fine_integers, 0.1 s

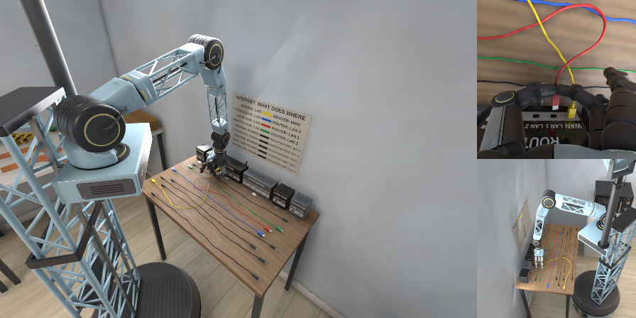R 471 429 38, -11 -1 -99, -61 79 6, 0, tips 0 -13 157, 30 95 176, 0 8 159, -30 95 176. Base. Camera 322 -640 881, 22 81 -55, 97 -23 5
47123,42874,3849,9896,-28682,-451,0,0,-1348,15707,3034,9467,17593,0,805,15947,-3034,9466,17633,0,0,0

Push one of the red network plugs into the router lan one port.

47283,42966,3914,9970,-28719,-472,0,0,-1147,15707,3034,9967,17393,0,505,15847,-3034,9966,17433,15,0,-1
